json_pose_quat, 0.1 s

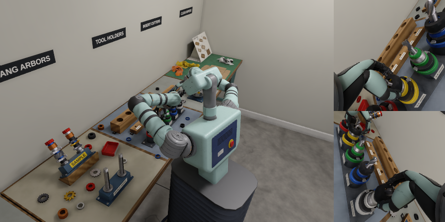R 554 -361 169, 1 0 -100, 70 71 1, 42, tips 13 11 104, 20 66 105, 5 66 106. L 473 -80 137, 1 6 -100, -100 -10 -1, 41, tips 13 -12 104, 20 -64 105, 6 -67 105. Base. Camera -392 842 1002, 55 -63 -55, -72 -69 6
{"right": {"position": [0.554, -0.361, 0.169], "rotation": [0.006, 0.380, 0.925, 0.001], "gripper": 0.042, "thumb": [0.013, 0.011, 0.104], "index": [0.020, 0.066, 0.105], "middle": [0.005, 0.066, 0.106]}, "left": {"position": [0.473, -0.080, 0.137], "rotation": [0.024, -0.740, 0.672, 0.017], "gripper": 0.041, "thumb": [0.013, -0.012, 0.104], "index": [0.020, -0.064, 0.105], "middle": [0.006, -0.067, 0.105]}, "base": [0.000, 0.000, 0.000]}

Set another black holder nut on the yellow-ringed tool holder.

{"right": {"position": [0.554, -0.361, 0.149], "gripper": 0.027, "thumb": [0.015, 0.033, 0.100], "index": [0.019, 0.055, 0.103], "middle": [0.005, 0.055, 0.103]}, "left": {"gripper": 0.026, "thumb": [0.015, -0.033, 0.100], "index": [0.019, -0.057, 0.104], "middle": [0.005, -0.054, 0.102]}}
